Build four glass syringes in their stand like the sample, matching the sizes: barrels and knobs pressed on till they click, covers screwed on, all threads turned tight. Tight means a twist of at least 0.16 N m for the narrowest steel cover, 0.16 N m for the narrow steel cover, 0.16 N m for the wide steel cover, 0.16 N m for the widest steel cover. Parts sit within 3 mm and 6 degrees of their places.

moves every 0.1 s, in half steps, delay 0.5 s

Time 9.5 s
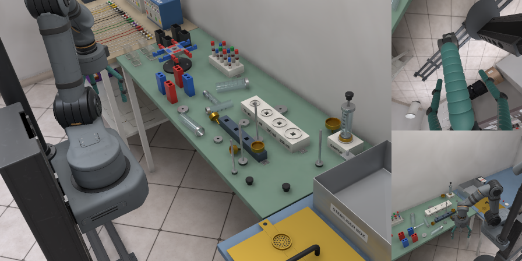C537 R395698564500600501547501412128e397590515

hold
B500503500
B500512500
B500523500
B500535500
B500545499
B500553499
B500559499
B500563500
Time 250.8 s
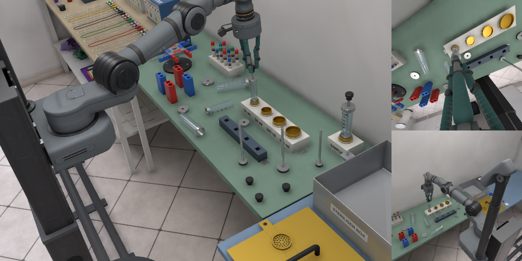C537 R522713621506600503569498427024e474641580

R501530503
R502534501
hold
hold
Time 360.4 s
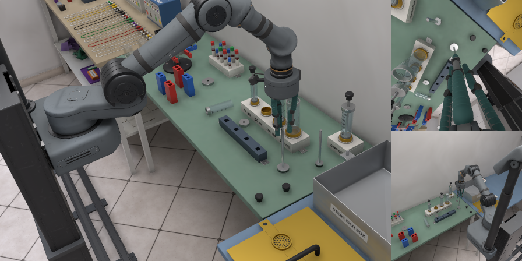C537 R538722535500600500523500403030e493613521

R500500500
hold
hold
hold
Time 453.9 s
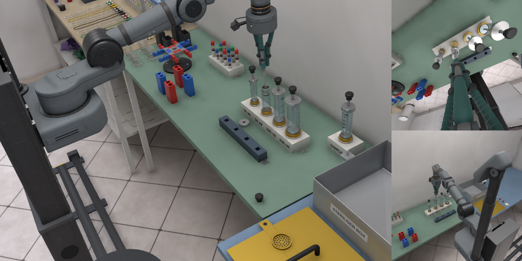C537 R532702603502600504568502426006e476631578

R502544501
R502534501
R500524500
hold
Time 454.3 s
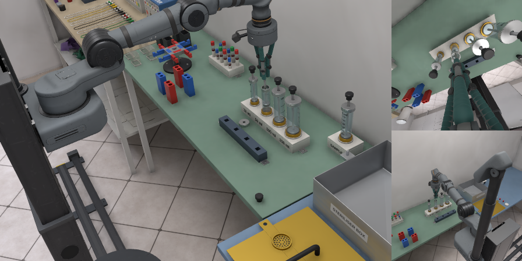C537 R533714603501600503568501426006e477637579

hold
R502514501
R501504498500500500500
hold
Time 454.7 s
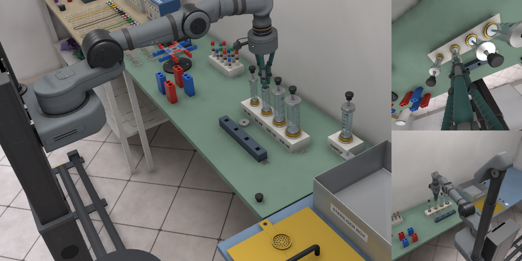C537 R533720603502600503568501426006e478644579

R500502500
hold
hold
R500504500500500500519
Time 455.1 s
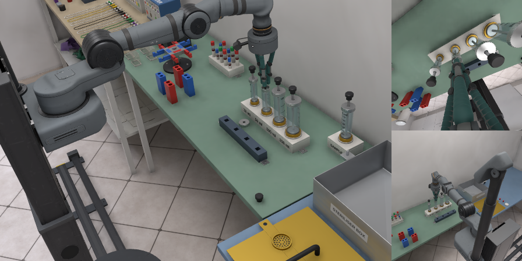C537 R533720603501600503568501426006e478644579

hold
hold
R502498501
hold
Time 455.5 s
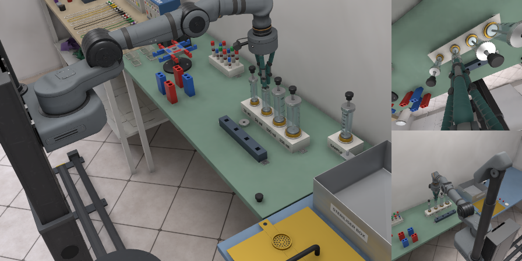C537 R533720603502600503568501426006e477642579

hold
hold
hold
hold
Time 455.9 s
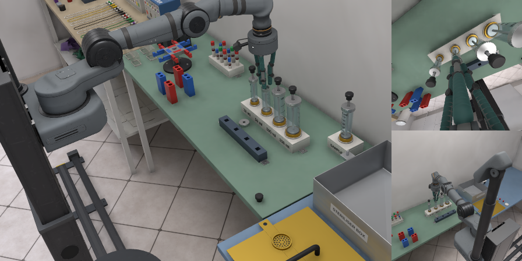C537 R533720603501600503568501426025e477643579

R498464499500500500523
R494432498500498500500
R475438499500486500500
R449466499500474500500e450422519
R437490503498466499500e440428522
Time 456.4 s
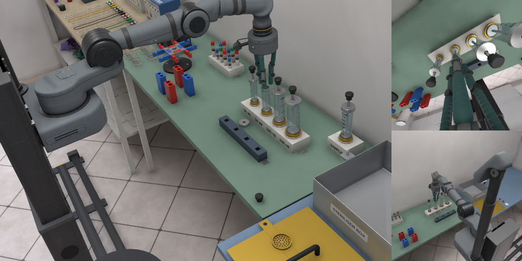C537 R533720603502600503568501426026e477643579

R430538503496456499500
R434588500496450500500
R444616500496448500500
R463620501496448500500
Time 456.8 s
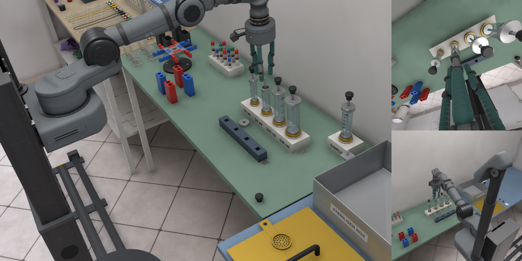C537 R530709603502600504573501431046e474633580

R476610501498454499500
R487598501498462499500
R494580500498472499500e504558506
R499562502500482500500
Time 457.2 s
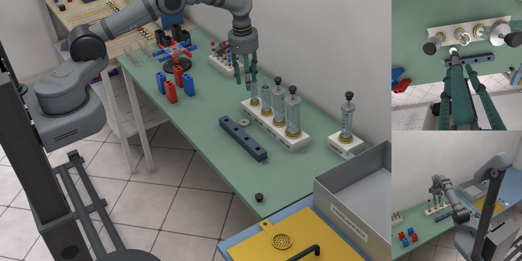C537 R515721603502600502591499459049e463624584

R500534500
R500510500501498498500
hold
hold
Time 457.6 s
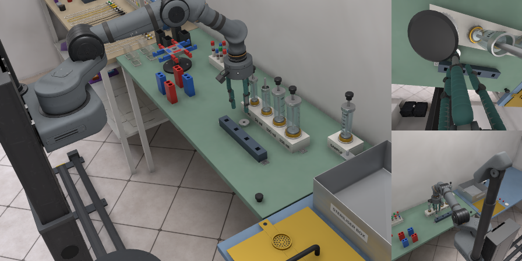C537 R511744603501600501600499490049e463636587

hold
R502502501
R504516501
R504530501
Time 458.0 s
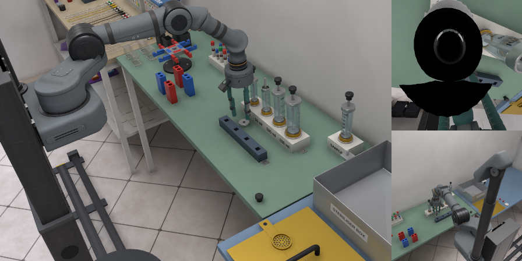C537 R511750603502600501600499496049e464642587

R502534501
R504530501
R500530500
R500528500
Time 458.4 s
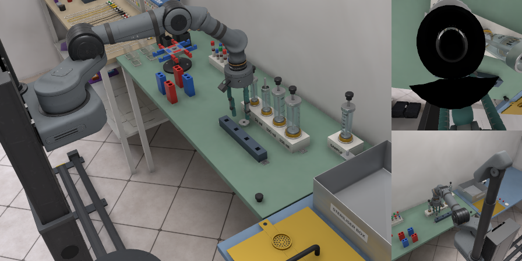C537 R511750603502600501600498496049e463642587

R500518500
hold
hold
R500498500
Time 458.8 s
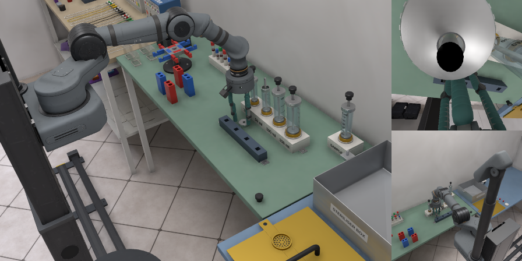C537 R511758603502600501600498496049e465650587

R500500500500500500479
hold
hold
hold
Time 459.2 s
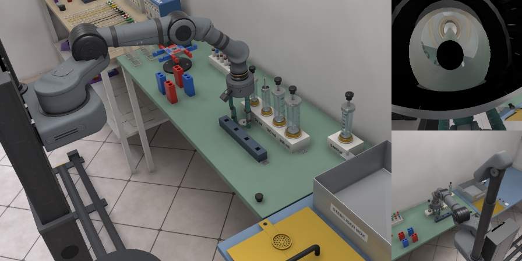C537 R511761603502600501600498496049e465651587

hold
hold
hold
hold
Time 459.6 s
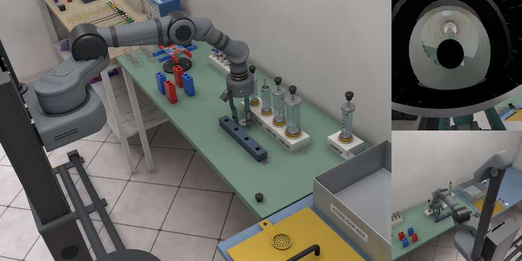C537 R511761603502600501600498496040e465651587

hold
hold
R502468501
R502436501
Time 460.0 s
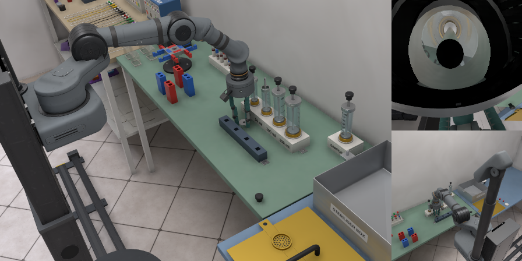C537 R511761603502600501600498496039e465651587

R504410500500500500500
R507400498500500500500e486428497
R515392500501500498500e489430496
R520392499e496438494
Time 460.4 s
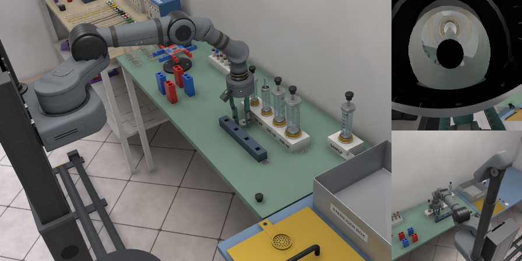C537 R512758603502600501600498496038e465649587

R528390500500500500500
R535396499
R546400497501500498500
R556408498
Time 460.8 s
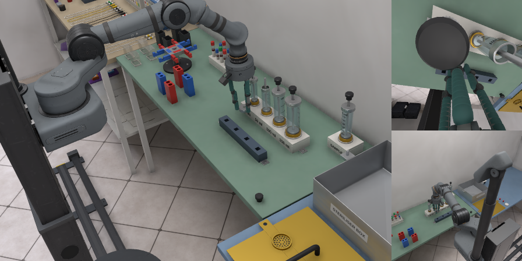C537 R513741603503600502600497496038e463637587

R565430499503500499500
R565460498503500499500
R544504498
R520534499
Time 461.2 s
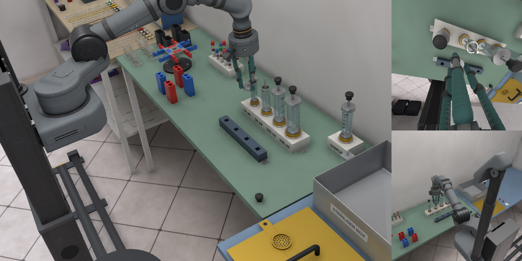C537 R521715603505600502600495496038e464623584

R505530504
hold
R502502501
hold
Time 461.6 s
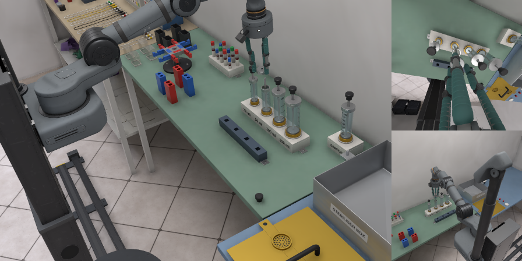C537 R532704603505600502600495496038e472626580

hold
R499510502499500504500
R497518501496500505500
R500520500498500506500
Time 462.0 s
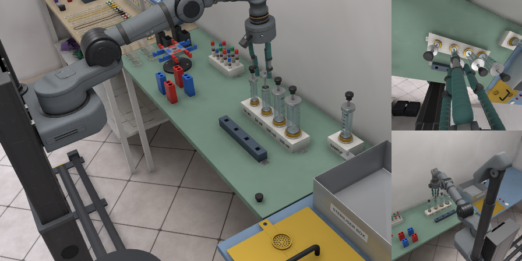C537 R533709604505600503600495496038e475630580

R500516500
R501514498
R499514502
hold
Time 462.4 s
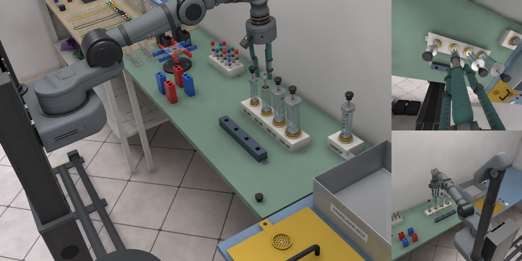C537 R533711604504600502600496496038e476632579

R500502500
hold
hold
hold
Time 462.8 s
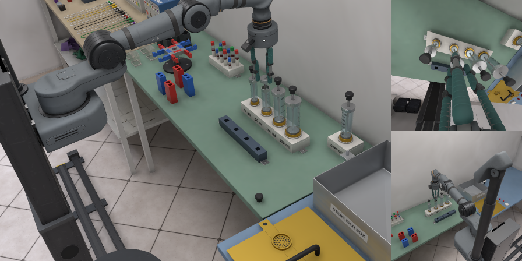C537 R533714603502600501600498496038e478638578

hold
R500508500498454499500
R500516500498408499500
R500522500498390499500
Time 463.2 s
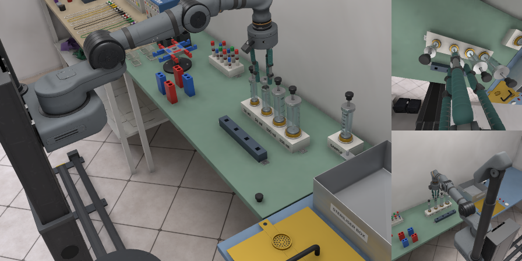C537 R533715603502600501600498496038e478638579

R501524498498390499500
R501520498498388499500
R500516500500398500500
R500516500500436500500
R499520497500486500500
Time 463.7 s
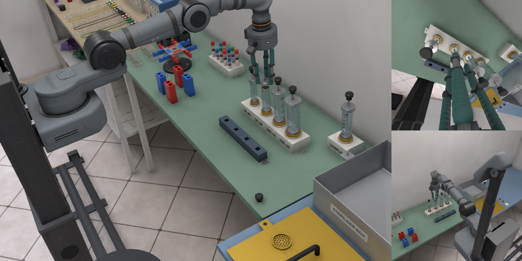C537 R533717604502600501596498529038e478638578

R501520498499542502500
R501520498499588502500
R501520498499608502500
R502510501500612500500
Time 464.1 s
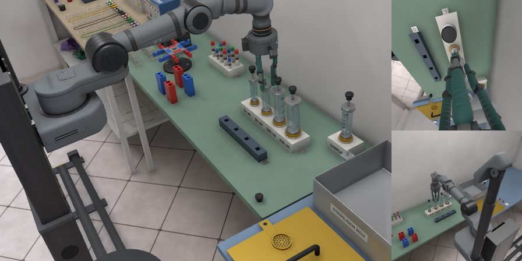C537 R533721604502600501545498589038e479639576

R501510498502612501500e492518514
R500510500502612501500
R500510500501612503500
R502510501502614501500
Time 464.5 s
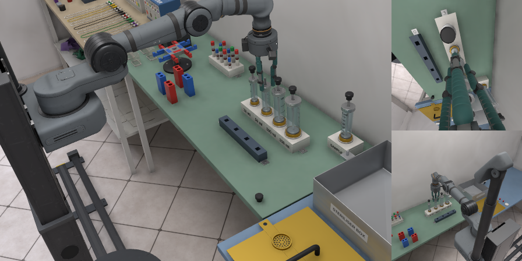C537 R533722603502600502571497570039e479640577

R503510499504614501500
R502508501504612501500
R502508501504612501500
R501508503503612499500
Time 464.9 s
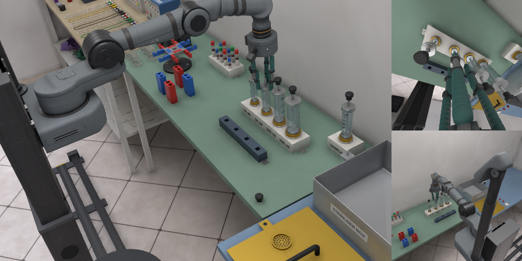C537 R533722603503600501600497506038e478642579

R501508503503612499500e498506506
R502508501502612501500e501502498
R504508501502612501500e506500496
R503508499504612501500e501504496
